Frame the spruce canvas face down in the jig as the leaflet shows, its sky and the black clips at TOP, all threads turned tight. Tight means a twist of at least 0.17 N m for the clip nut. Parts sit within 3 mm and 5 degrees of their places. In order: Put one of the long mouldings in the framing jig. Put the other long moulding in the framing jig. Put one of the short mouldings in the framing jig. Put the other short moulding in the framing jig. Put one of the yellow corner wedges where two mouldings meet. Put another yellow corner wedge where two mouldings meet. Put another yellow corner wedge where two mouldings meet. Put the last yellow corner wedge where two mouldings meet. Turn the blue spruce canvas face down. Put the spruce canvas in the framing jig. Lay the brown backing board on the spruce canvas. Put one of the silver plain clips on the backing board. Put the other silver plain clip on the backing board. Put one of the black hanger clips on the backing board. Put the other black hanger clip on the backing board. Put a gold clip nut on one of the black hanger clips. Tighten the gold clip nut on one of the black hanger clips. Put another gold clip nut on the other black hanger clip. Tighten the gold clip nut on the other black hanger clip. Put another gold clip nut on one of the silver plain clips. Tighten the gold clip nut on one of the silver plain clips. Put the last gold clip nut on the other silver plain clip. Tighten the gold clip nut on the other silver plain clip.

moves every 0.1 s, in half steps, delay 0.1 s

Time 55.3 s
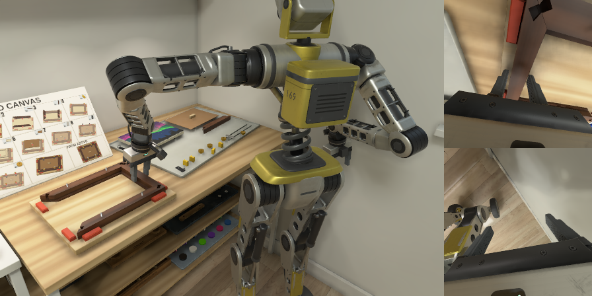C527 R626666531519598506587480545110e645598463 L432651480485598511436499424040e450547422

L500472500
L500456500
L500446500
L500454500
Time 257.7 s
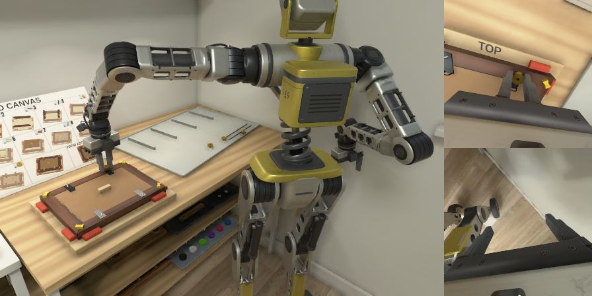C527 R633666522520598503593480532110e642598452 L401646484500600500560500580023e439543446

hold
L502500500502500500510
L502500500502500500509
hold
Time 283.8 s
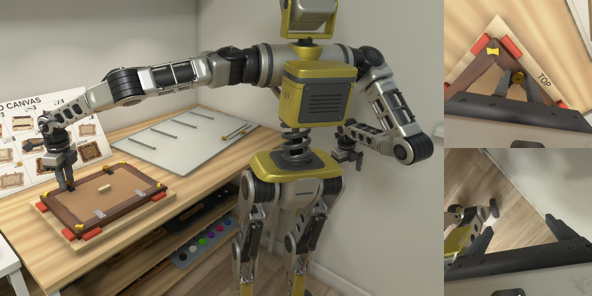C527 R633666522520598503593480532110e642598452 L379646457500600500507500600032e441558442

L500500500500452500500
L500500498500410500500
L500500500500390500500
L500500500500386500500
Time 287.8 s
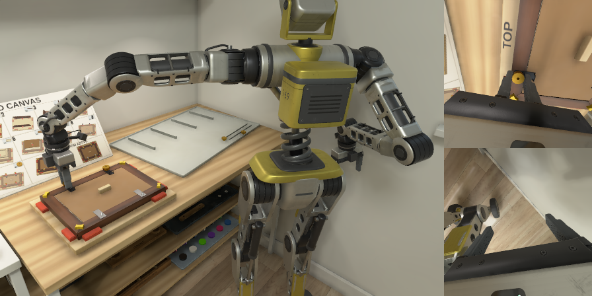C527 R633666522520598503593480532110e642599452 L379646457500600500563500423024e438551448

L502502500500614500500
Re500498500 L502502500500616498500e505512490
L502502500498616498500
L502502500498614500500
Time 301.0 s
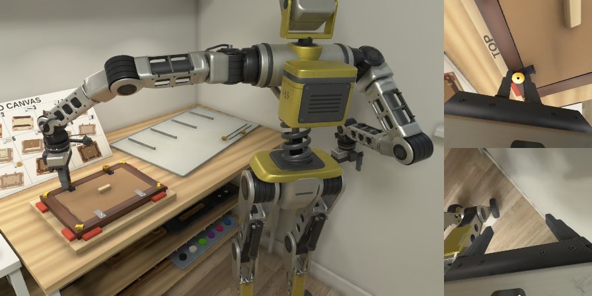C527 R633666522520598503593480532110e642598452 L379646457499600500506500400024e439552447

L504500500498616498500
L504500500498616498500
L504500500500616498500
L502500498500616500500
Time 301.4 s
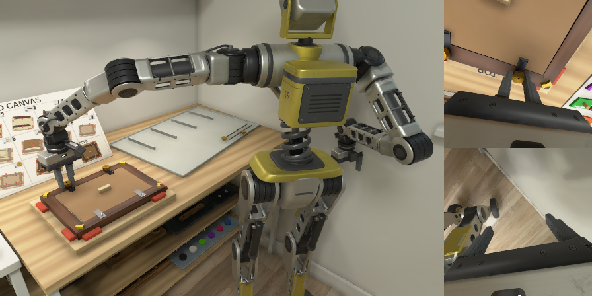C527 R633666522520598503593480532110e642598452 L379646458500600500437500422024e439553446

L502500498500616500500
L502500498500614500500
L502500498498614500500
L500500498498614500500
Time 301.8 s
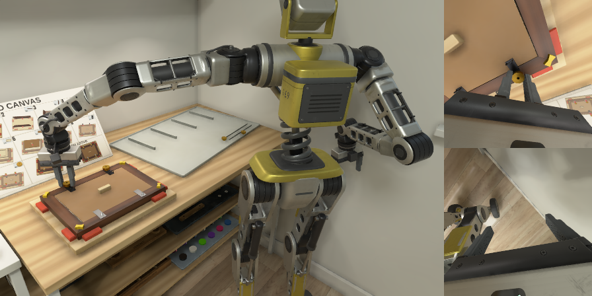C527 R633666522520598503593480532110e642598452 L379646458500600500400500506024e440555444

L500500498500614500500
L500500498500616500500
L500500498500616500500
L498500500500614500500
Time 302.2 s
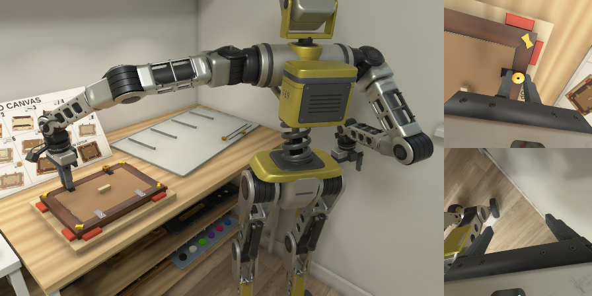C527 R633666522520598503593480532110e642598452 L379646457500600500431500572024e441557443

L498500500500614500500
L500500500500608500500
L500500500500570500500
hold
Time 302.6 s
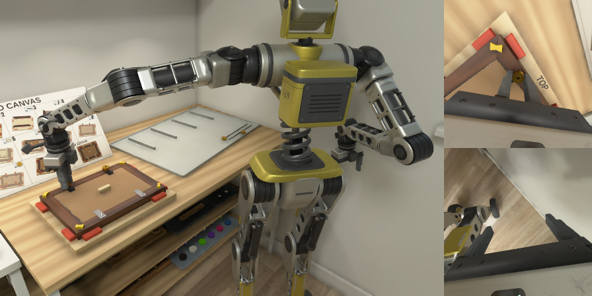C527 R633666522520598503593480532110e642598452 L379646457500600500505500600024e441558442

hold
hold
L500500502500500500510
L500500502500500500507
hold
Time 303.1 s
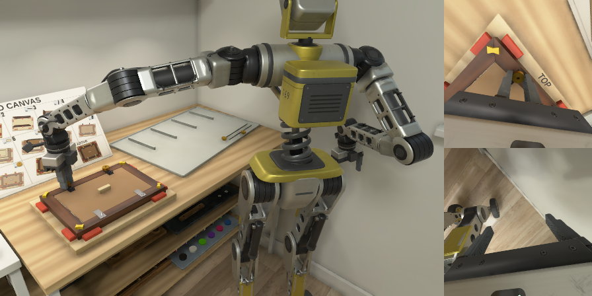C527 R633666522520598503593480532110e642598452 L379646457500600500507500600025e441558442

hold
L500500498500474500500
L500500500500428500500
L498500500500396500500
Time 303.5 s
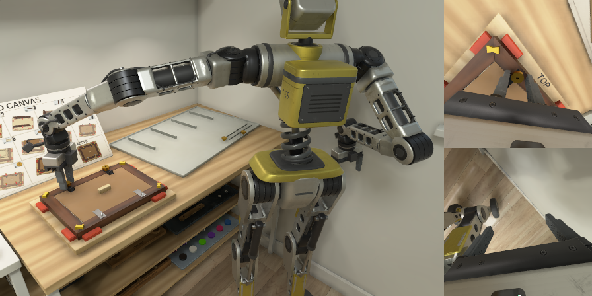C527 R633666522520598503593480532110e642598452 L379646457500600500493500600031e441558442

L500500500500386500500
L500500500498384500500
L500500502500384500500
L500500500500384500500
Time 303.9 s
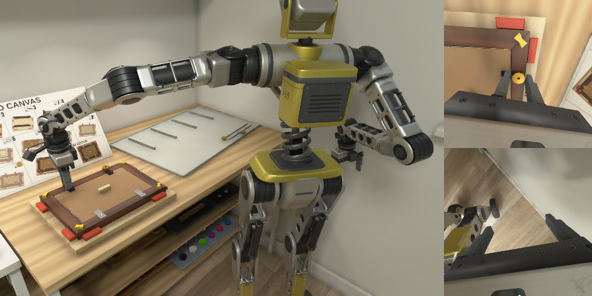C527 R633666522520598503593480532110e642598452 L379646457500600500428500569031e441557443

L500500500500382500500
L500500500500382500500
L500500500500384500500
L500498500500384500500
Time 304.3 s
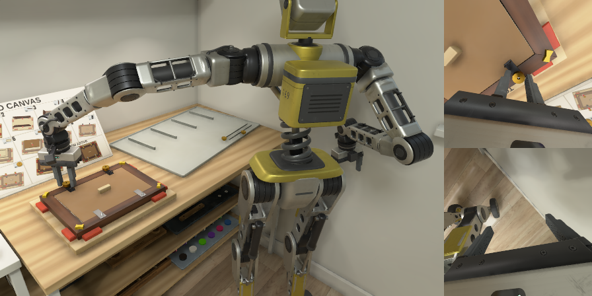C527 R633666522520598503593480532110e642598452 L379646457500600500400500490031e440555444

L500498500500384500500
L500500502500384500500
L500500502500384500500
L500500500500384500500
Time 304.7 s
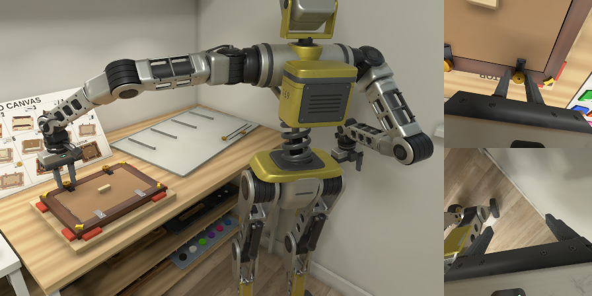C527 R633666522520598503593480532110e642598452 L379646458500600500442500419031e439553446

L500500500500384500500
L500500500500384500500
L500500500500384500500
L500500498500384500500
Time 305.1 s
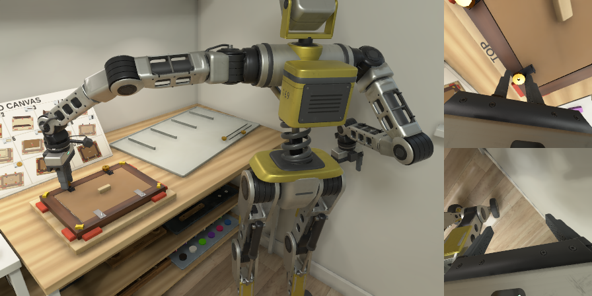C527 R633666522520598503593480532110e642598452 L379646458500600500523500403031e438552447

L498500500500382500500
L498500502500382500500
L500500502500384500500
L500498498500410502469
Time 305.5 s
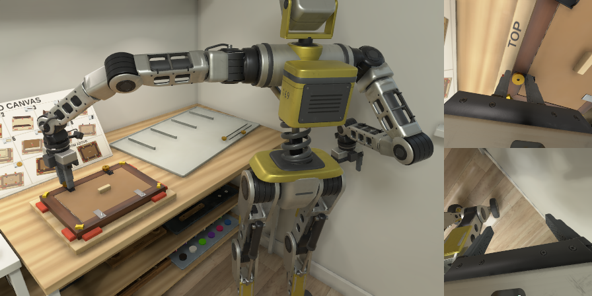C527 R633666522520598503593480532110e642598452 L379646458500600500593500464031e437550450

L500500500500456502500
L500500500500488500500
hold
L500500500500526500500
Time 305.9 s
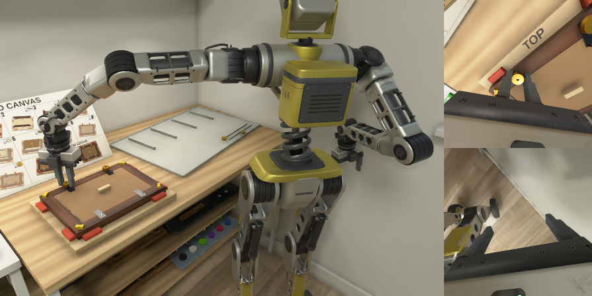C527 R633666522520598503593480532110e642598452 L379646458500600500600500494024e437550450

L500500500500574500500
L500500500500608500500
L500500500500618500500
L500500500500618500500e505512490
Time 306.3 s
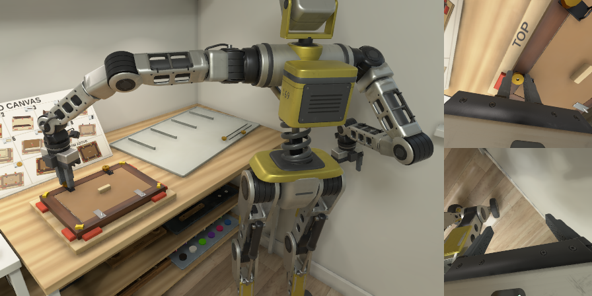C527 R633666522520598503593480532110e642598452 L379646458500600500587500450024e438550449

L500500500500620500500
L500500500500620500500
L500500500500620500500
L498500502500620500500
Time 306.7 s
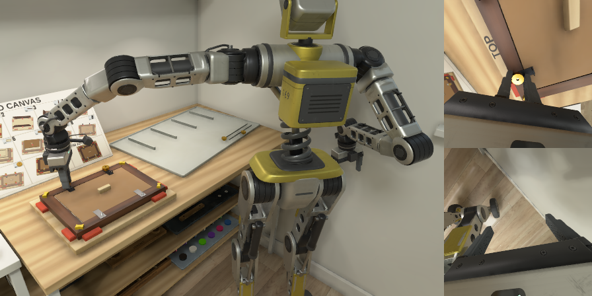C527 R633666521520598503593480532110e642598452 L379646457500600500517500402024e439552447

L498500502500620500500
L498500504500618500500
L500500504500618500500
L500500504500620500500
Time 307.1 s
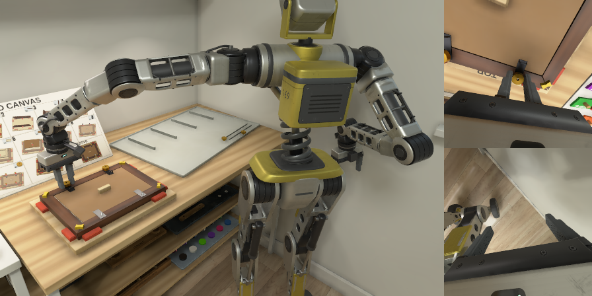C527 R633666521520598503593480532110e642598452 L379646457500600500428500431024e439554445

L500500504500620500500
L500500504500620500500
L500500504500620500500
L500500504500620500500
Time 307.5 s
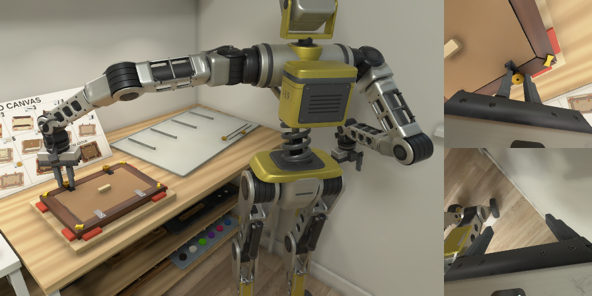C527 R633666521520598503593480532110e642598452 L379646457500600499400500501024e440555444

L502500504502620500500
L502500504502594498500
L502500504500548498500
L500500500500514500500
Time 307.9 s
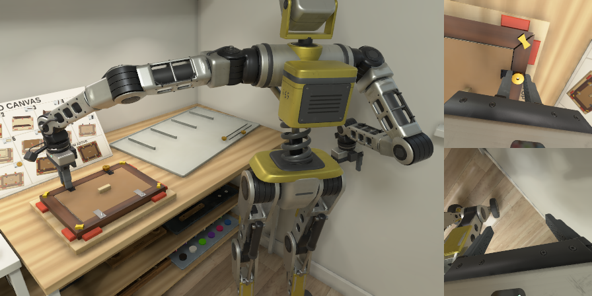C527 R633666521520598503593480532110e642598452 L379646458500600500431500573024e441557443

L500500500
hold
L500500500500522500500
L500500500500562500500
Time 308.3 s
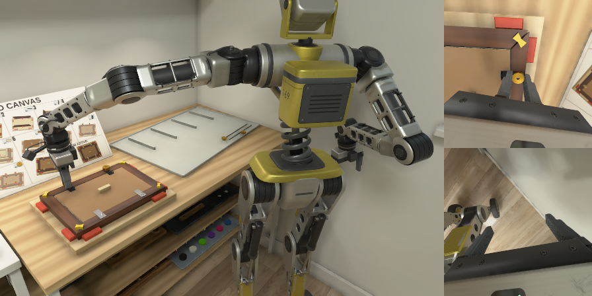C527 R633666522520598503593480532110e642598452 L379646458500600500436500577023e441557443

L500500500500570500500
L500500500500540500500
hold
hold
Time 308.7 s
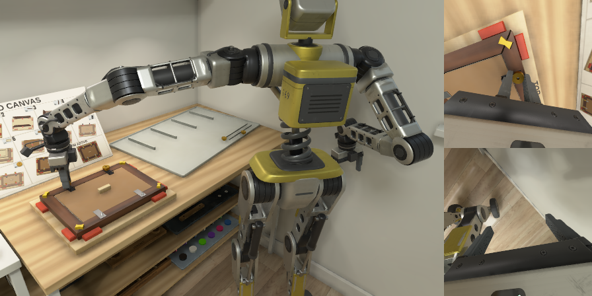C527 R633666522520598503593480532110e642598452 L379646458500600500468500595023e441558443

L500500500500500500510
L500500500500500500509
hold
hold
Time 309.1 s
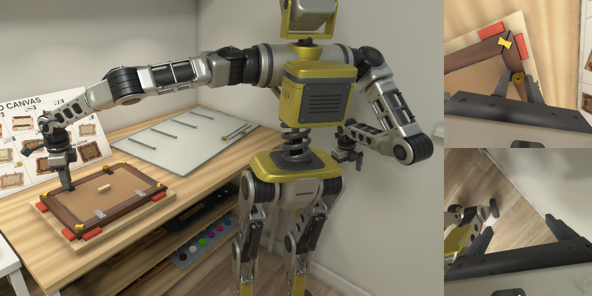C527 R633666522520598503593480532110e642598452 L379646458500600500469500595031e441558443

L500500500500494500500
L500500500500458500500
L500500500500418500500
L500500500500396500500
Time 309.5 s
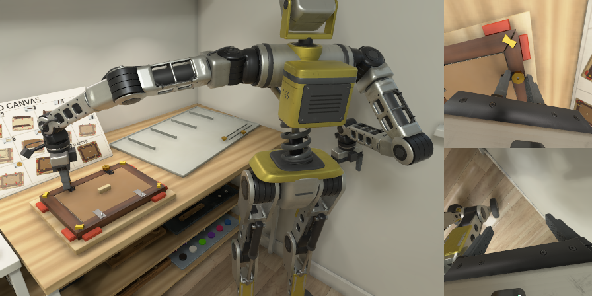C527 R633666522520598503593480532110e642598452 L379646458500600500442500582031e441557443

L500500498500394500500
L500500500500394500500
L500500500500394500500
L500500500500392500500
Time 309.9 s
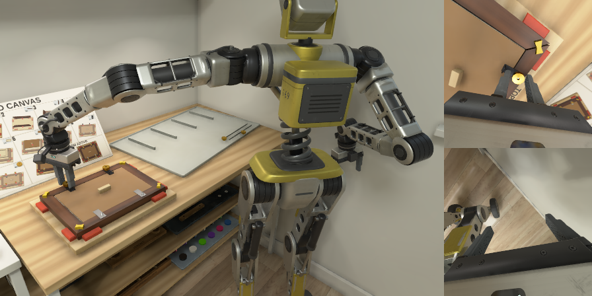C527 R633666522520598503593480532110e642598452 L379646458500600500404500526031e440556444

L500500498500392500500
L500500500500394500500
L500500500500394500500
L500500500500394500500
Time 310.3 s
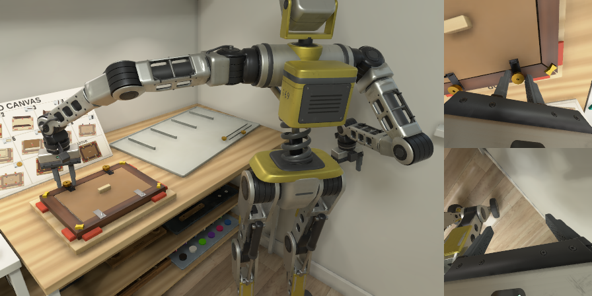C527 R633666522520598503593480532110e642598452 L379646457500600500413500450031e440554445

L500500500500400500469
L500500500500436500500
hold
hold
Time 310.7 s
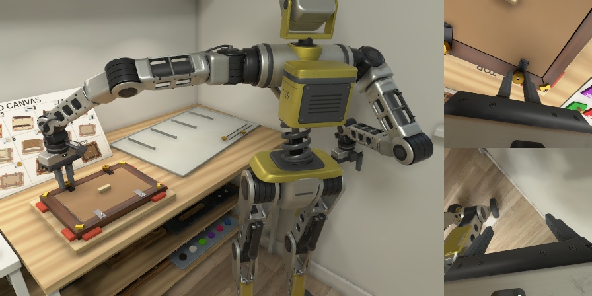C527 R633666522520598503593480532110e642598452 L379646457500600500454500411023e439553446

hold
hold
L500500500500522500500
L500500500500542500500
L502500500500536500500
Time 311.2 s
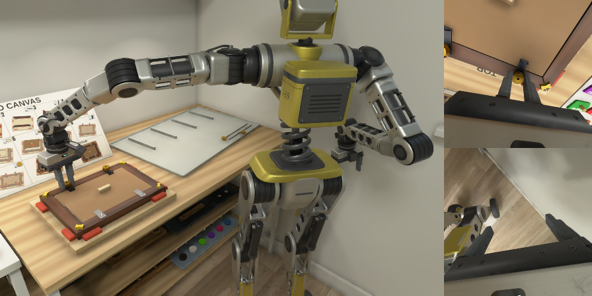C527 R633666522520598503593480532110e642598452 L379646457500600500442500418023e439553446

hold
hold
L500500500500502500510
hold
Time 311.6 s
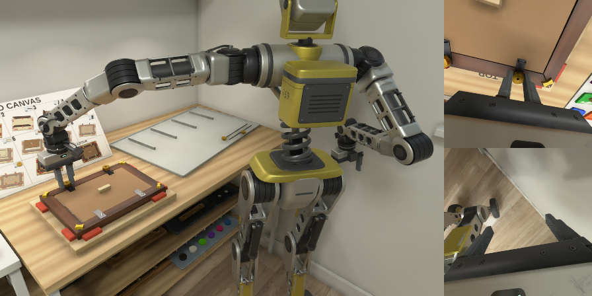C527 R633666522520598503593480532110e642598452 L379646457500600500437500422023e439553446

hold
hold
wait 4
L500486500
L506474504500502500500
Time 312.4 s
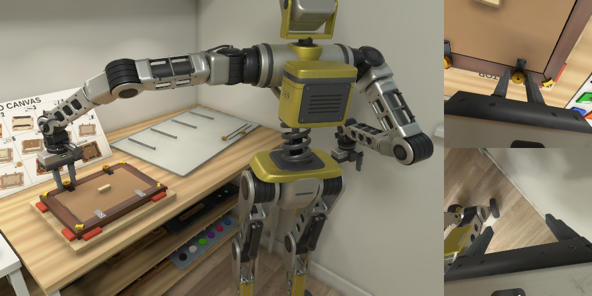C527 R633666522520598503593480532110e642598452 L379646458500600500437500423033e440553445

L526468522500508500500
L547470545500516500500
L569480565500522500500
L584492578500528500503e516482473
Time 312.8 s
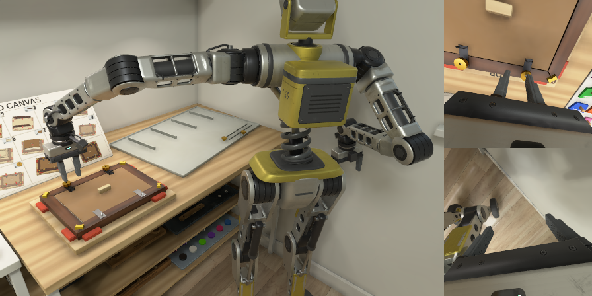C527 R633666521520598503593480532110e642598452 L384640462500600500432500426033e442549440

L590498584500530498500
L592500586500530498500
L594502585500530498500
L592500586500530500500
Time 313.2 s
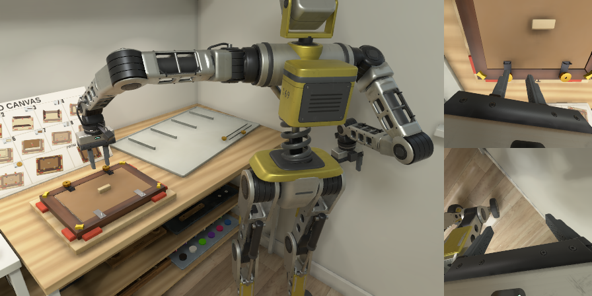C527 R633666522520598503593480532110e642598452 L405639482500600499417499445036e444544437

L592500586500530500500e487504521
L592502586500530498500e482510529
L592502584500530498500e478514536
L590500584502530498500
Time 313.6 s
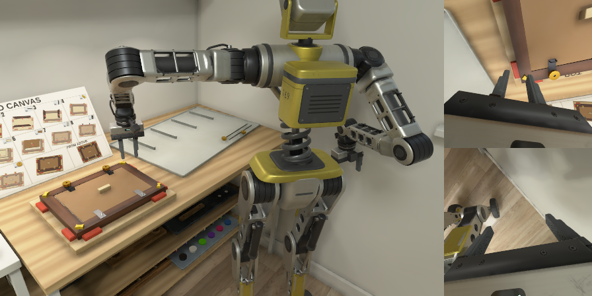C527 R633666521520598503593480532110e642598452 L425639500499600499407499464036e441546443

L592500584500530498500
L592500584500530500500
L592500586500530500500
L590500584500530498500
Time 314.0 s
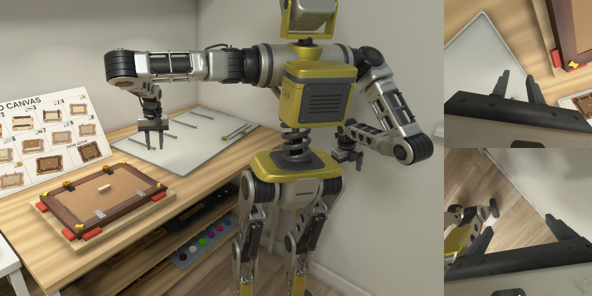C527 R633666522520598503593480532110e642598452 L444639518499600500401499486036e435550458

L590500584500530498500
L592500584500530500500
L592500584502530500500e500522616
L590500584502530500500
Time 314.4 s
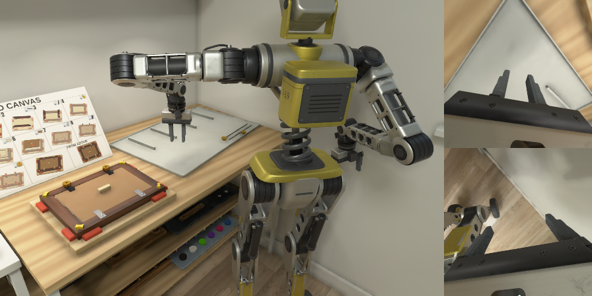C527 R633666522520598503593480532110e642598452 L461639534500600499400500506036e432555475

L590500586500530500500
L592502584500528498500
L592500586500528498500
L590500584500530500500
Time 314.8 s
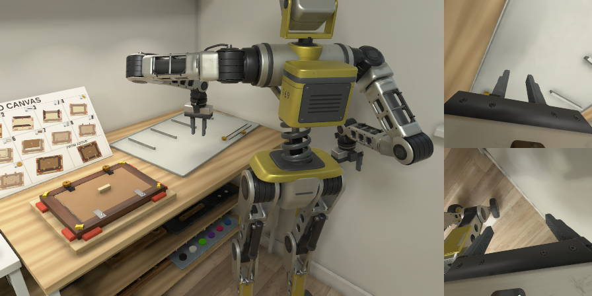C527 R633666522520598503593480532110e642598452 L481640552500600499404500527036e437560501

L590500584502530500500e562512604
L584504578502528500500e565510592
L567520561502522500500e559516570
L547534543500516500500
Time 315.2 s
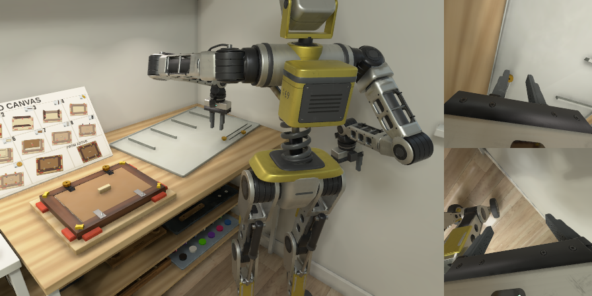C527 R633666522520598503593480532110e642598452 L500640569500600499412500547036e449563523

L524536522
L509528507
L500516500
hold
